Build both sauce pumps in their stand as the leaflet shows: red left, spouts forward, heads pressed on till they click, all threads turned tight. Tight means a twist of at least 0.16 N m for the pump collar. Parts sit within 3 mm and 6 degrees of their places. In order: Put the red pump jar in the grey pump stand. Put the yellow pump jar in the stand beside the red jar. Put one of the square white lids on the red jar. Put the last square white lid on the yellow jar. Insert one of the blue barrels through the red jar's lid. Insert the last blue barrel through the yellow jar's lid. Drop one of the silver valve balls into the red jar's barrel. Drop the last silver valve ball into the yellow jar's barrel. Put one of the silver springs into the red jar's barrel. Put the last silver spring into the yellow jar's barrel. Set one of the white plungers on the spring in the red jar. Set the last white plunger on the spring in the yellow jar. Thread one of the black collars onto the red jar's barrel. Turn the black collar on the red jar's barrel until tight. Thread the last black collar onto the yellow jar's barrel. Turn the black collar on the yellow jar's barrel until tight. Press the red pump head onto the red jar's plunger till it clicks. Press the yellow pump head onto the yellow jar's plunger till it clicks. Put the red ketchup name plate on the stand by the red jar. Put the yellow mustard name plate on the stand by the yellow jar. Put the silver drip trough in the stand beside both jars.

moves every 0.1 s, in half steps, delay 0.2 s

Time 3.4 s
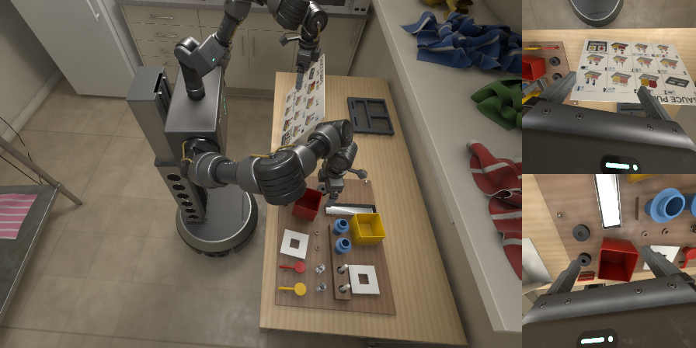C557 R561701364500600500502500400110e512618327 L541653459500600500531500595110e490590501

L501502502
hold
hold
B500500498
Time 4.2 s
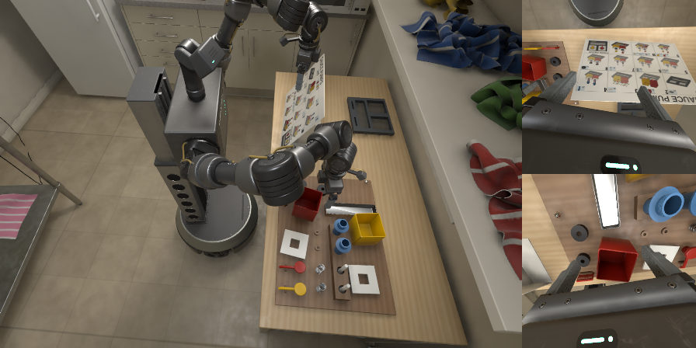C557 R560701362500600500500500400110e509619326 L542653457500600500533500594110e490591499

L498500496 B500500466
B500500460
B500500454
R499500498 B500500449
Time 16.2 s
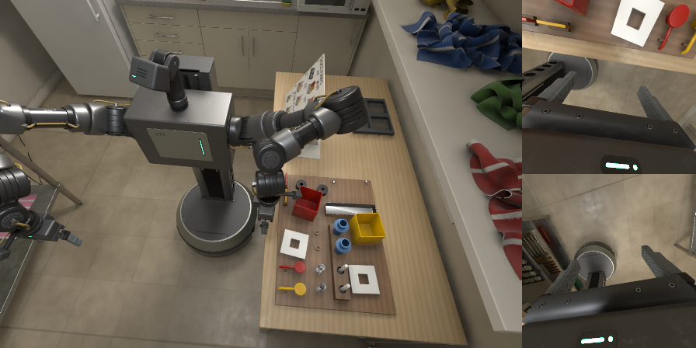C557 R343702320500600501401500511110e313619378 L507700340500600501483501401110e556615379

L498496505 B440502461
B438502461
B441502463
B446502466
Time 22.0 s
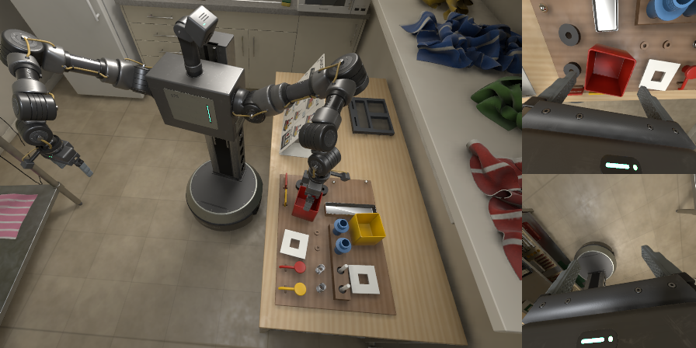C557 R331701385500600500405500530110e312619444 L548704361500600500466500406110e568619419

hold
hold
hold
L501512502
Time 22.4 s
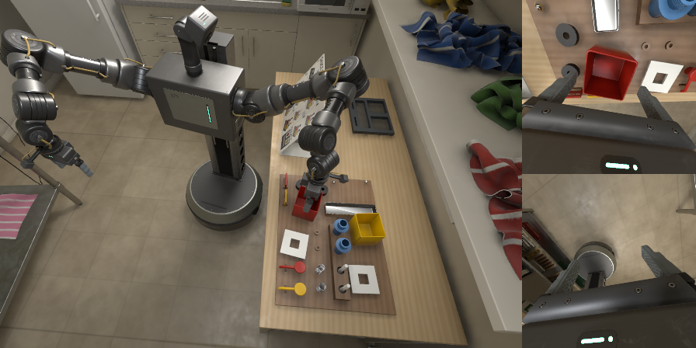C557 R331701385500600500405500530110e312619444 L548707361500600500466500406110e569621418

L500526504
L500546504
L501554502
L500550500
L500536500
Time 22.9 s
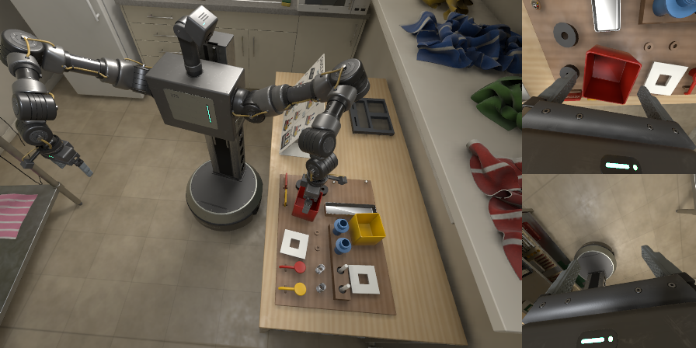C557 R330701385500600500405500530110e312619444 L548711362500600500466500406110e571624417

L500522500
L500512500
hold
hold
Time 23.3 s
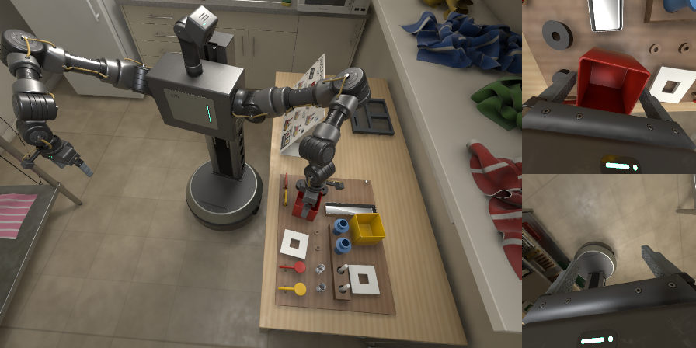C557 R331701385500600500405500530110e312619444 L548719362500600500466500406110e573629414

hold
L498500501500502500471
hold
hold
hold
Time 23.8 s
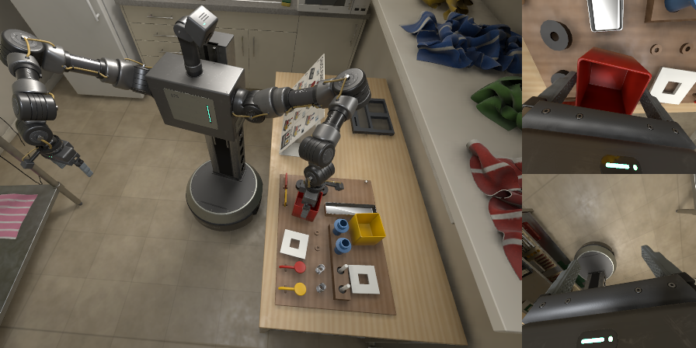C557 R331701385500600500405500530110e312619444 L548720362500600500466500406109e573629414

hold
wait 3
L500480500
L503460501
L508438503
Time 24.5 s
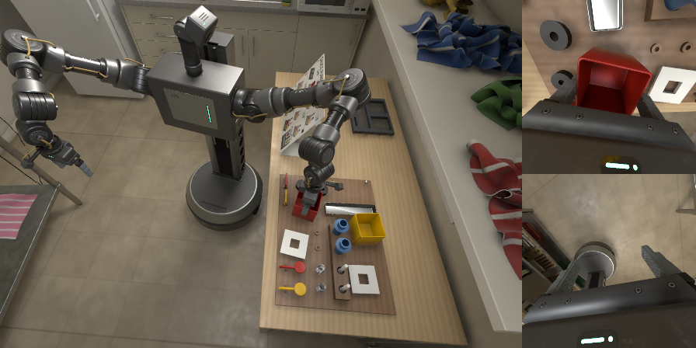C557 R331701385500600500405500530110e312619444 L548720362500600500465500406090e573629414

L516432508
L546448522e492464549
L577472535e499472561
L602488546e511486567
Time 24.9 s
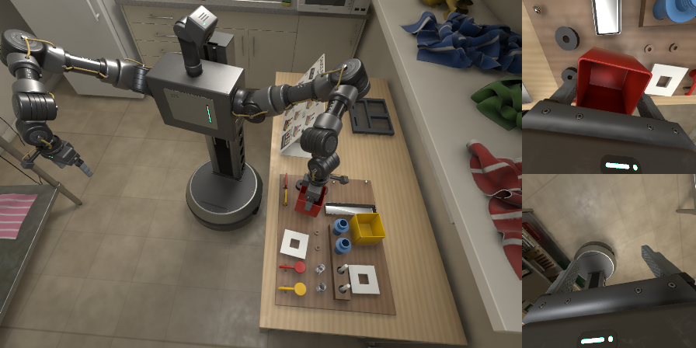C557 R330701385500600500405500530110e312619444 L550708362500600500465500406090e571623418

L606492547e515498563
L599494545e513502553
L583494539e508500540
L559494527e503498527
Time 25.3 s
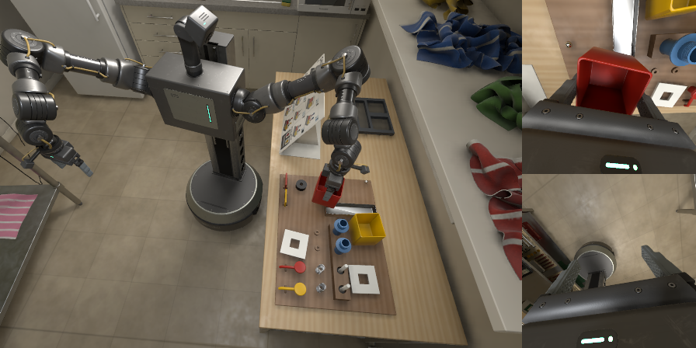C557 R331701385500600500405500530110e312619444 L571706372499600500465499406090e573621433

L539496516
L519498509
L508498503
hold
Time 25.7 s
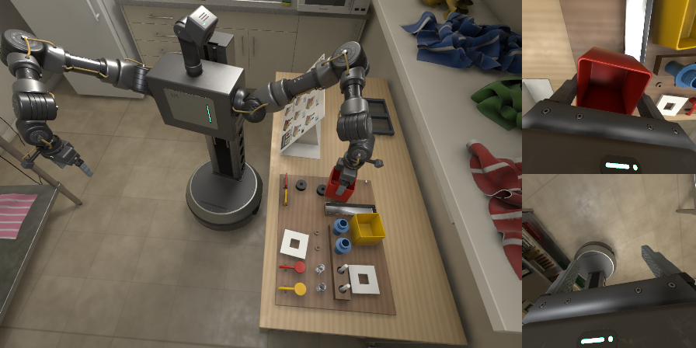C557 R331701385500600500405500530110e312620444 L580705376500600500465500406090e574621437

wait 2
B500500505
B500500520
R502500499 L501498502 B500500538
L503500503 B500500551
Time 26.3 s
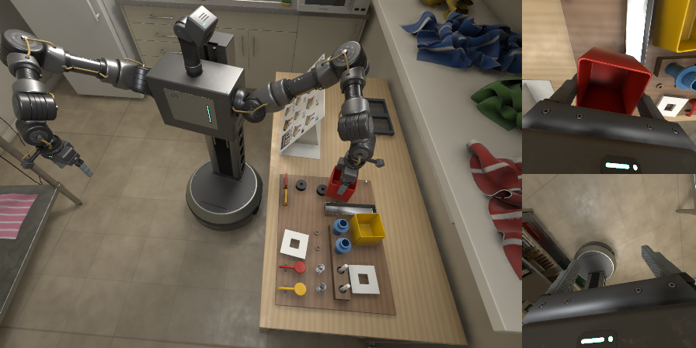C557 R331701384500600500405500530110e312619443 L580705376500600500466500406090e574620437

L505502502498498501500 B500500550
B500500539
L498498501500500500500 B499500520
L494496499 B492500511
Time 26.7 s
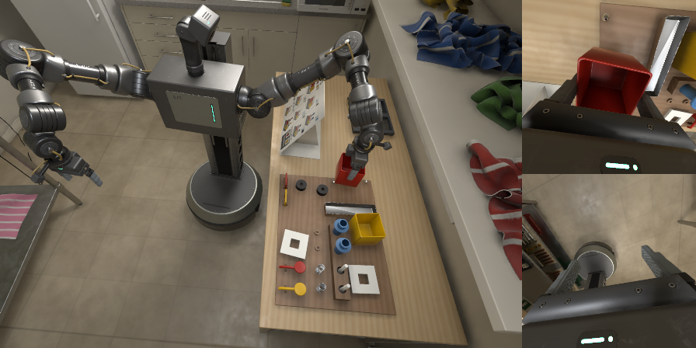C557 R347701370500600500401500516110e320619424 L595706397500600500480499402090e579621459

R494502501 L493496497 B478500516
R499498504 L499496504 B462499529
B451498538
R506490511 B445498543
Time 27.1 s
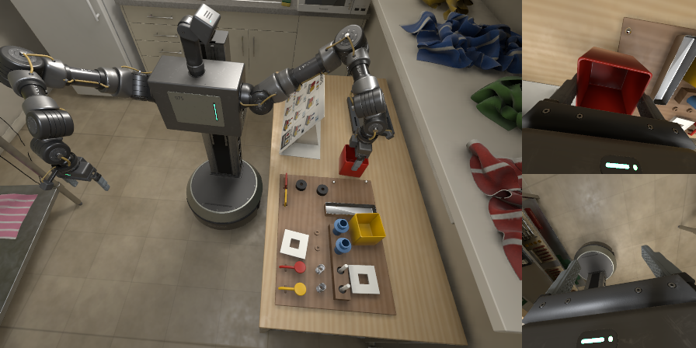C557 R351702368500600501401500512110e322620424 L598705406500600501484501401090e581621466

L501498504 B446498541
B455499535
B468499525
B484500512
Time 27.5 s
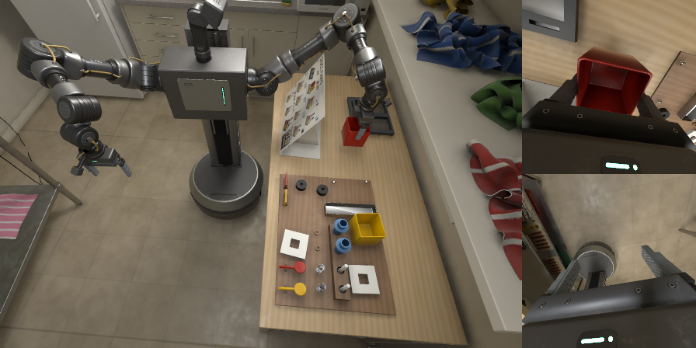C557 R368700382500600500400500500110e332619432 L609705449500600499495499400090e583621504

R498504494 L499502490
hold
hold
hold
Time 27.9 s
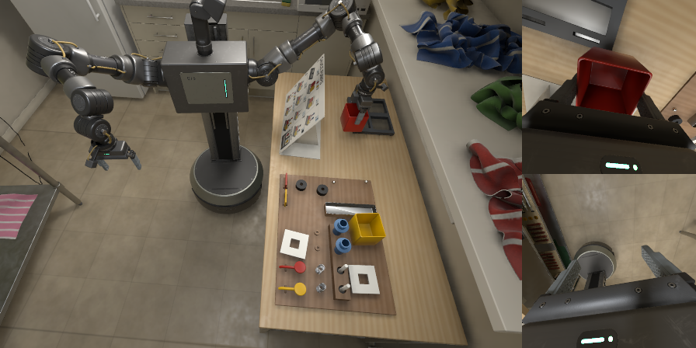C557 R373700387500600500400500496110e335619436 L611705465500600499500499400090e583621519

hold
L500498502
hold
hold
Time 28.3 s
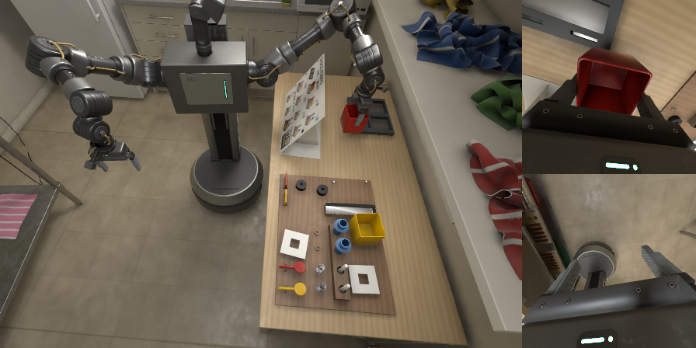C557 R373701387500600500400500496110e335619436 L610705464500600500500500400090e583621519

hold
hold
L500496502
L502490502
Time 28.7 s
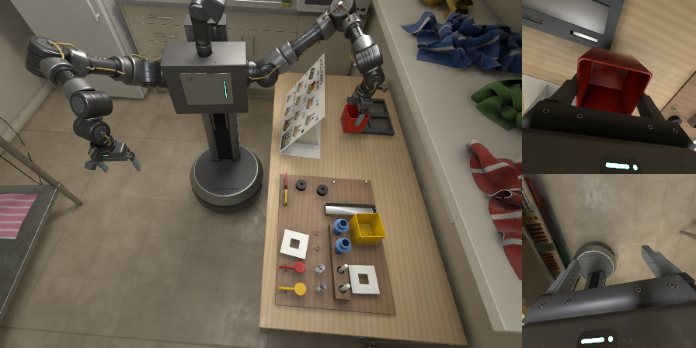C557 R373701386500600500400500496110e335620435 L610705464500600500500500400090e583621519

L508470508
L521452521
L546460548500502500500
L571486571500504500500
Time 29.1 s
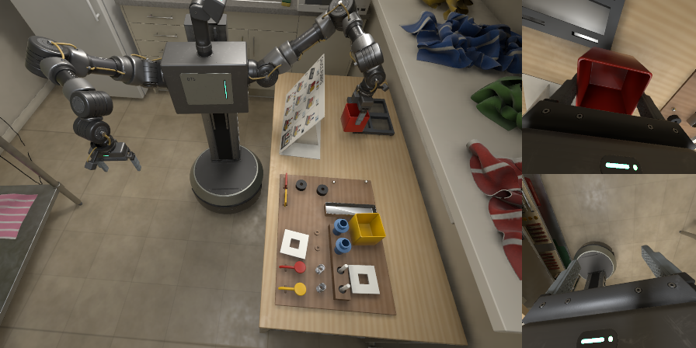C557 R373701386500600500400500496110e335620435 L611703464500600500500500400090e583619519

L586506582500504500500
L590514586500504500500
L590514586
L588514586502504498500
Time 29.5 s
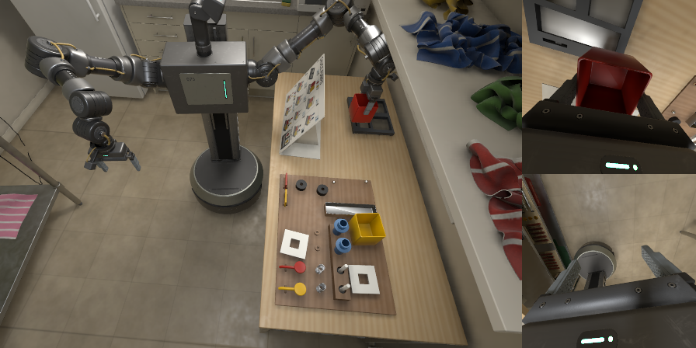C557 R373701387500600500400500496110e335620435 L623699476499600499498499400090e580618522

L588512586502504498500
L588514584502504498500
L584514580500504498500
L578516574500504498500
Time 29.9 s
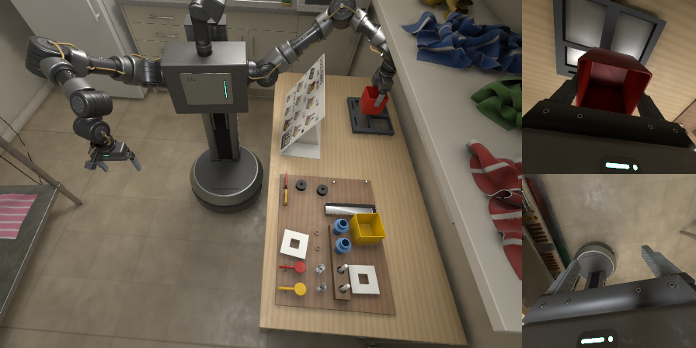C557 R373701387500600500400500496110e335620435 L640701492499600500496500400090e583621521

L559528559
L540540540502502500500
L521542519
L508536506
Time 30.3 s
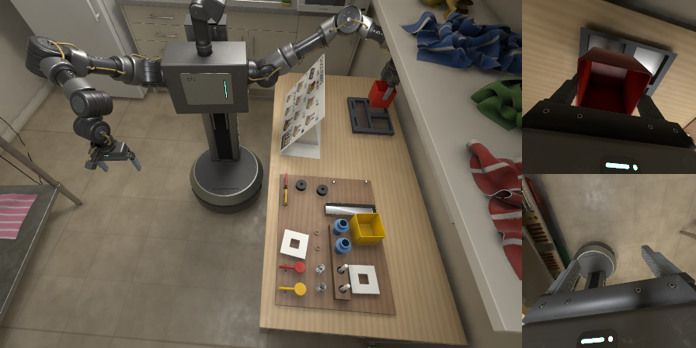C557 R373701387500600500400500496110e335620435 L656706508500600499493499400090e590630515

L502524500
L498512500
L498504500
L498502500
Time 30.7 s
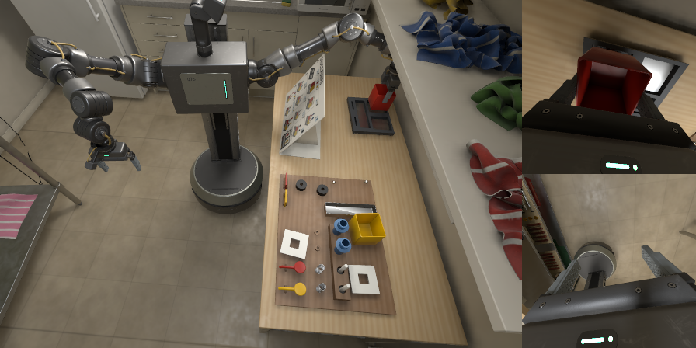C557 R373701387500600500400500496110e335620435 L658712509499600500493500400090e592633516

hold
hold
hold
hold
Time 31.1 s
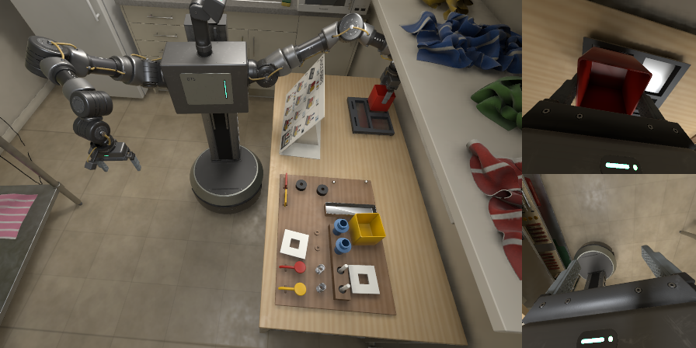C557 R373701387500600500400500496110e335620435 L657713509499600500493500400090e592634516

hold
L500502500
L502504502
L502508502
L500510502
L500510500
L500510500
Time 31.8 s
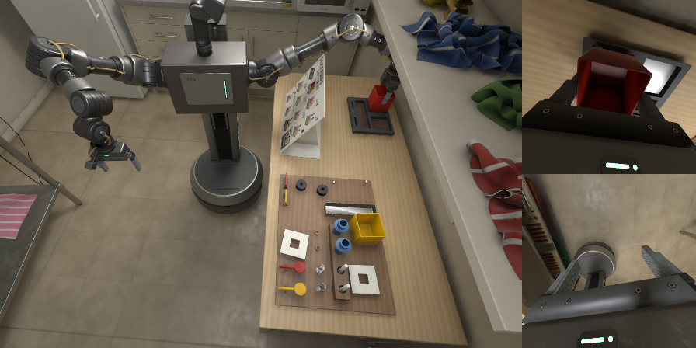C557 R373701387500600500400500496110e335620435 L658714509499600500493500400090e593634516

L500510500
L498512500
L498512500
L500512500
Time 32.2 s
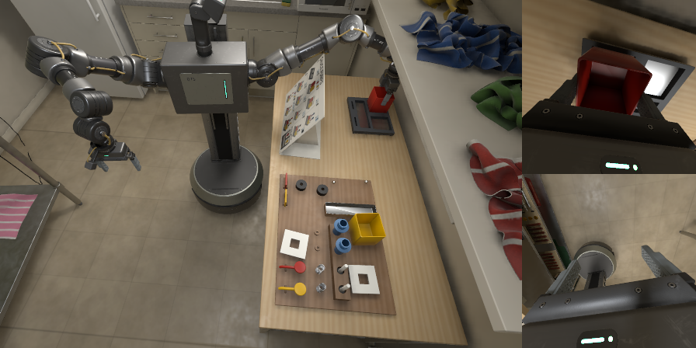C557 R373701387500600500400500496110e335620435 L658716509499600500493500400090e593636517

L500510500
L500510500
L498508500
hold
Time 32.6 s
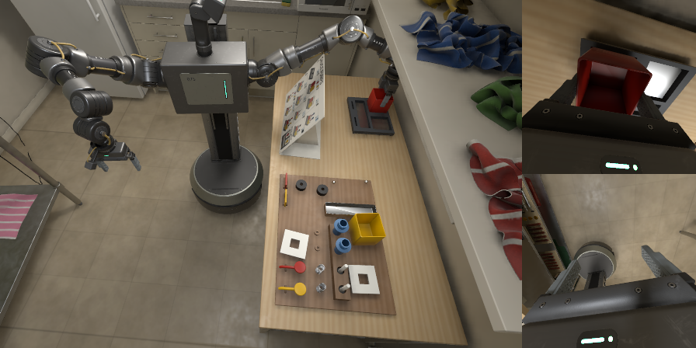C557 R373701387500600500400500496110e335620435 L658719509499600500493500400090e594637518

L500498500
hold
hold
hold
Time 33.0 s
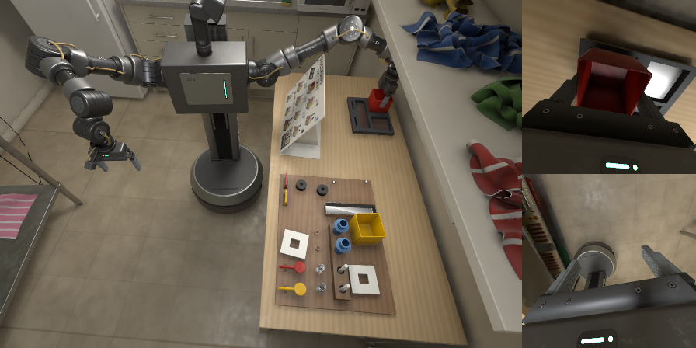C557 R373701387500600500400500496110e335620435 L658720509500600500493500400090e594637518

hold
hold
L498500500500500500510
hold
hold
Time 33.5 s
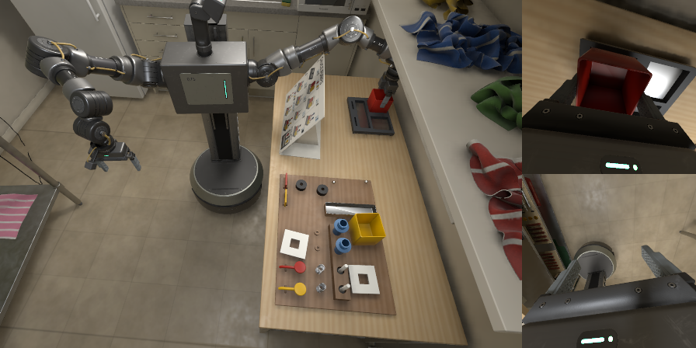C557 R373701387500600500400500496110e335620435 L658720509500600500493500400090e594637518

hold
L500494500
L500478500
L500460500
L500442500
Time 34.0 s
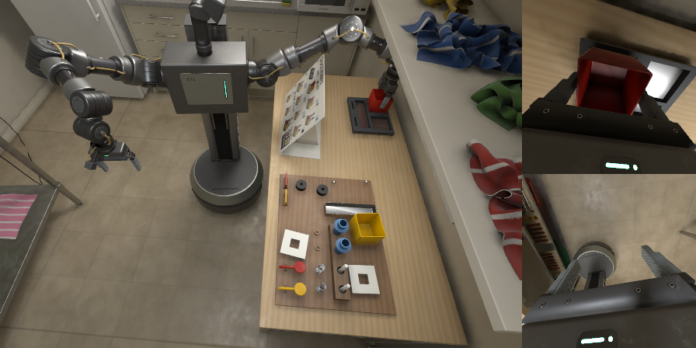C557 R373701387500600500400500496110e335620435 L658719509499600500493500400100e593636518

L498438500
L500450500
L500470500
L500486500
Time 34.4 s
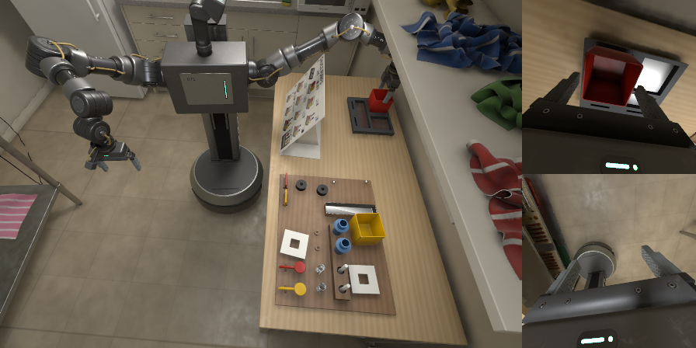C557 R373701387500600500400500496110e335619435 L658708509500600500493500400100e591631514

hold
hold
hold
L500500500 B502500498
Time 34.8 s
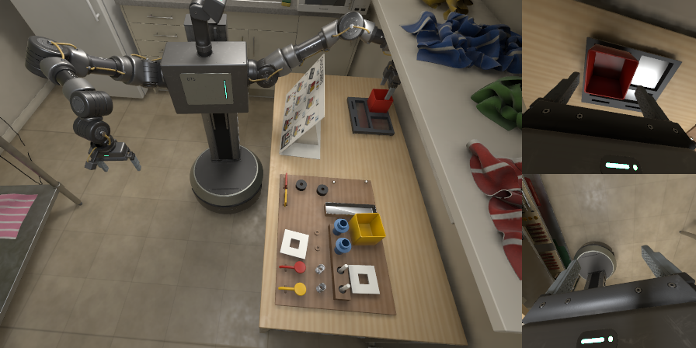C557 R373701387500600500400500496110e335620435 L658706509499600500493500400100e591630513

B512500488
B527499473
R498504494 L499500490 B543498456
B553497445
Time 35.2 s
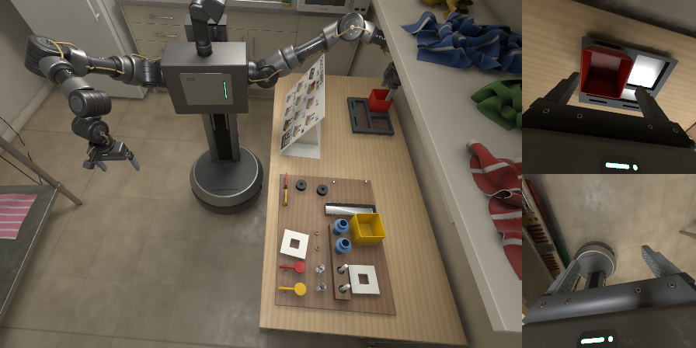C557 R370700385500600499400500499110e333619434 L658706499499600499490499401100e591630504

L496498486 B559497441
R496502499 B558497443
L499498504 B553497448
B542498458
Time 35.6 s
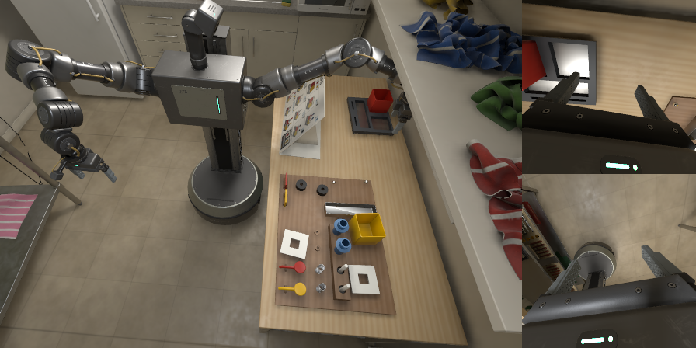C557 R351701375500600500401500513110e323620431 L652706447499600500476500403100e588631469

L500498506 B528499474
hold
R506494506 L504500513
hold
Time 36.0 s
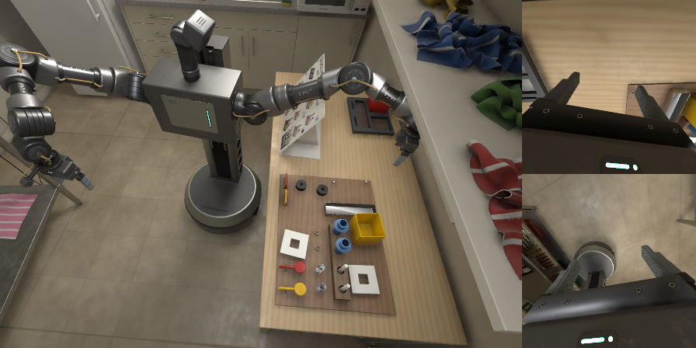C557 R335702370500600501403500523110e313620428 L643706409500600501466501406100e581630433

hold
hold
hold
R499500503
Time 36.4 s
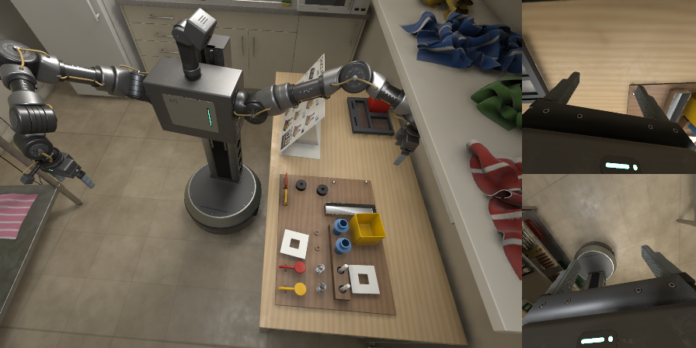C557 R336701370500600500403500523110e313620428 L644706411499600500466500406100e580630433

hold
hold
R499500498
hold
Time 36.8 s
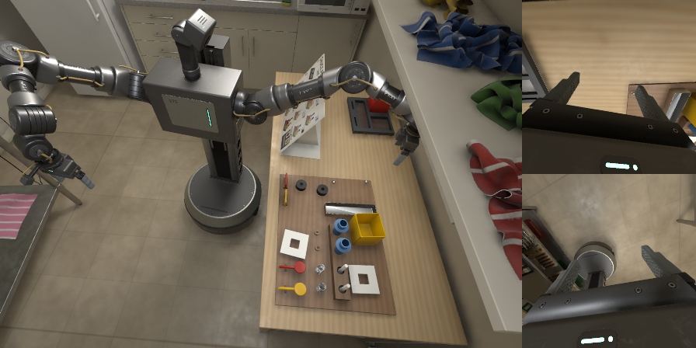C557 R336701371500600500403500523110e313620428 L644706411499600500466500406100e580630433

L497494499
R501500502 L497480497
L494464489500500500510
L485460475500498500500
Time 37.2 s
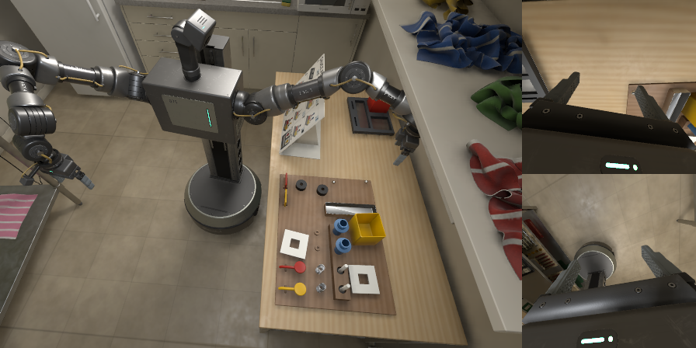C557 R336701370500600500403500523110e313620428 L643705411499600500466500406100e580630433

L473466456500494500500
L459482434500490500500
L450492413500488500500
L441498399500486500500
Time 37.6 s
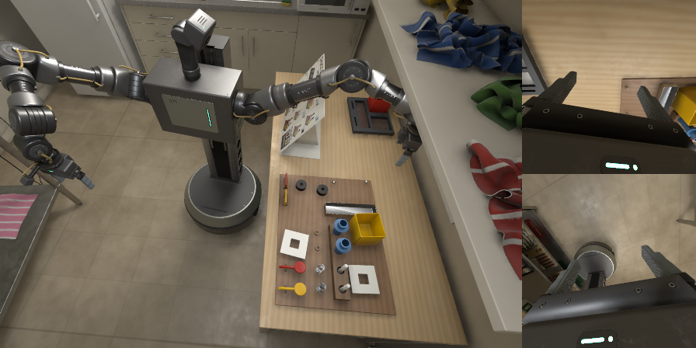C557 R336701371500600500403500523110e313620428 L639698403500600500469500405110e577626429

L437498392500486500500
L434500391500484500500
L437498392498486501500
L437498392498486501500
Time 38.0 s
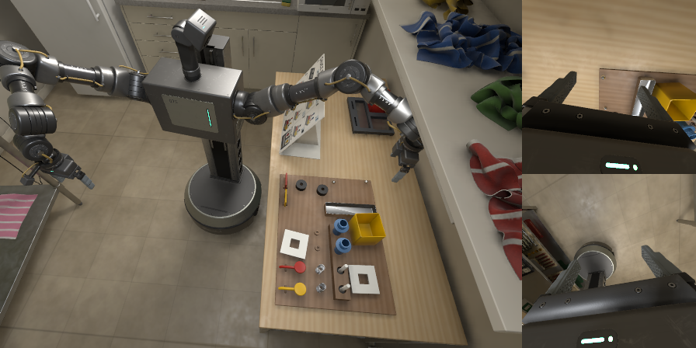C557 R336701371500600500403500523110e313620428 L627698383500600501478501402110e573624421

L437498394498486501500
L437500392500486500500
L437500392498486501500
L439498392498486501500
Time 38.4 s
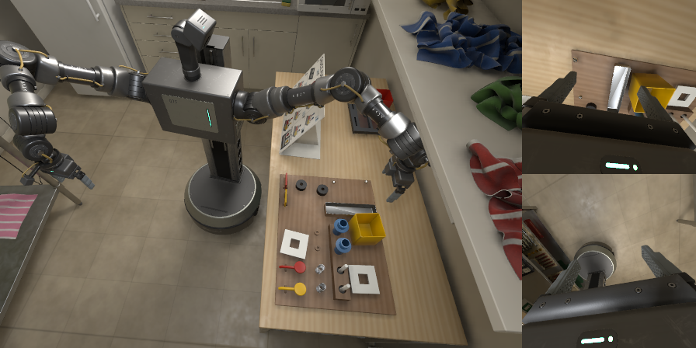C557 R336701371500600500403500523110e313620428 L615698362500600501488501401110e568624409

L440498396498486501500
L447500410500486500500
L457504428498488501500
L470518449498492501500
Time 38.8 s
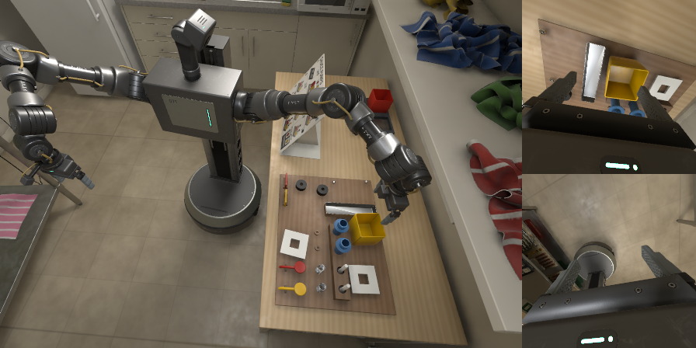C557 R336701370500600500403500523110e313620428 L603698343500600501498501400110e560626394

L480532465
L490540482
L497534492
L500522500
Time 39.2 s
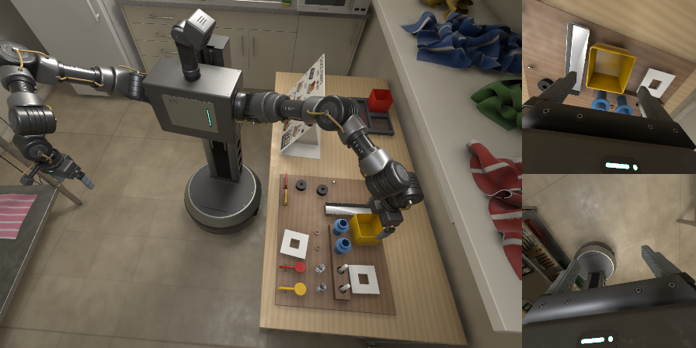C557 R336701371500600500403500523110e313620428 L599702335500600500501500400110e558629388

L501512502
hold
hold
L500502500
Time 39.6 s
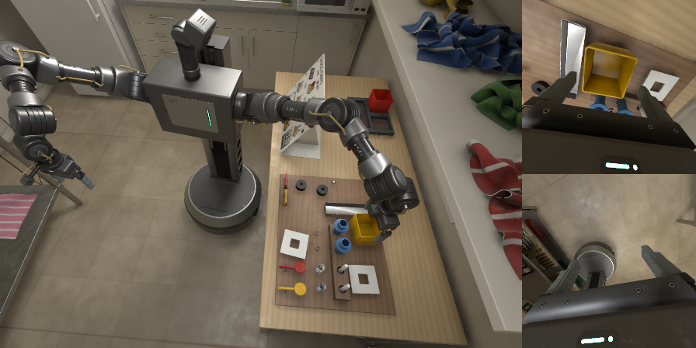C557 R336701371500600500403500523110e313620428 L599706335500600500501500400110e560632389

L504512505
L507524508
L507542508
L503554503
L501552502500498500500
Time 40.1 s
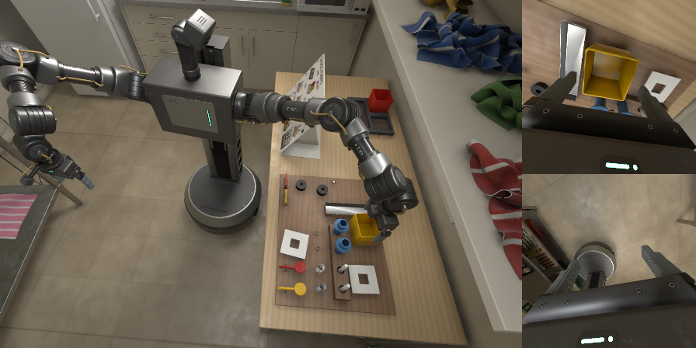C557 R336701371500600500403500523110e313620428 L599709335500600500501500400110e561632390

L500538500
L500522500
L500512500
hold
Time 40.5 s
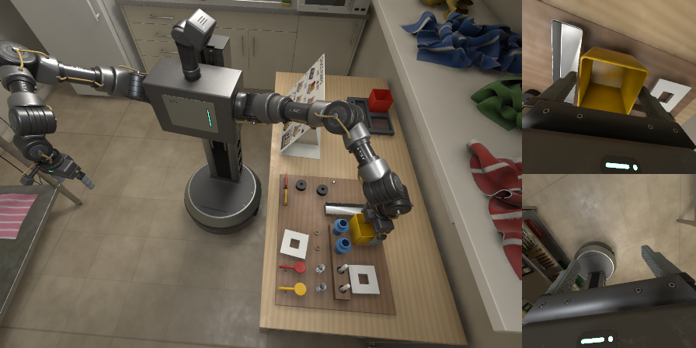C557 R336701370500600500403500523110e313620428 L600718336500600500502500400110e565637391

L500502500
hold
L499500503500500500471
hold
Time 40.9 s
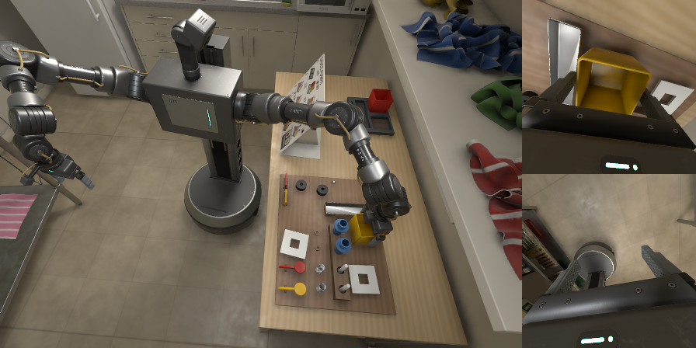C557 R336701371500600500403500523110e313620428 L600720336500600500502500400110e565637391

L500498500
hold
hold
hold
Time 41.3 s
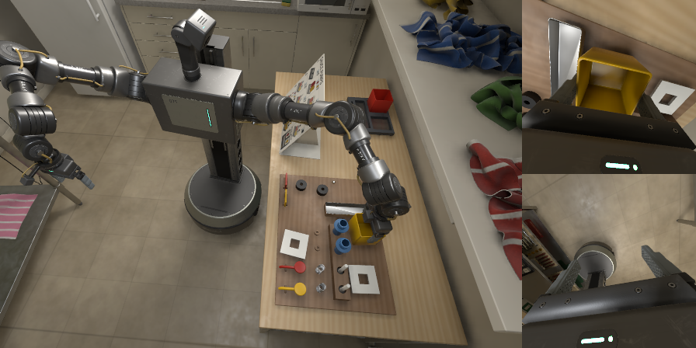C557 R336701371500600500403500523110e313620428 L600720336500600500502500400090e565637391

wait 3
L500492500
L500484500
L498470501
L499458504
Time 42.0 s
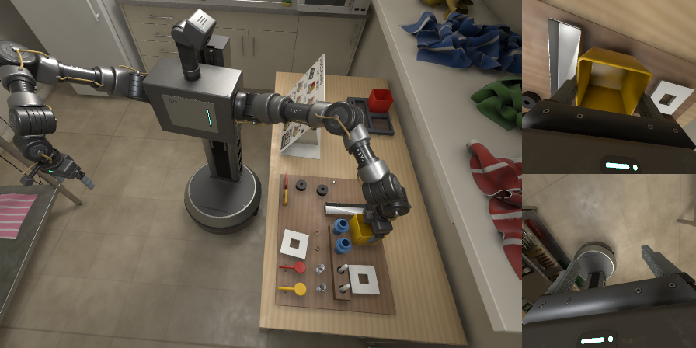C557 R336701371500600500403500523110e313620428 L600719336500600500502500400090e565637391

L504444513
L508438523500502500500
L510452530500506500500
L513474532500514500500
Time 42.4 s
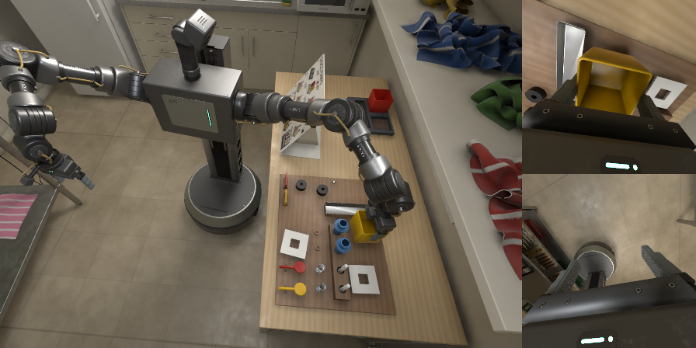C557 R336701370500600500403500523110e313620428 L600711337500600500502500400090e563632392

L517492545500520500500
L525498561502524499500
L534498588502530499500e540488577
L539498605500534500500e542488589
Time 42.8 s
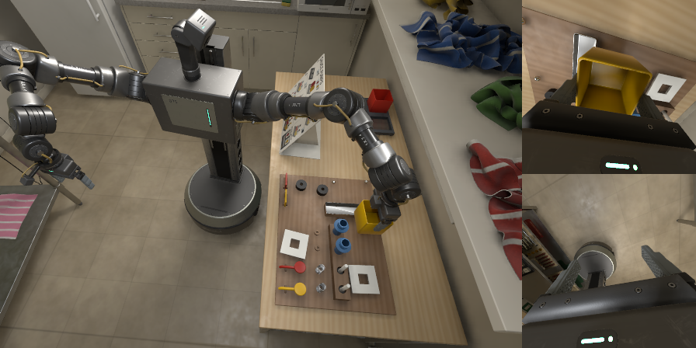C557 R336701370500600500403500523110e313620428 L603706344500600500492500400090e566628400

L542498613501536502500e539488597
L544498614500536500500
L544496612502538499500
L542498613502538499500
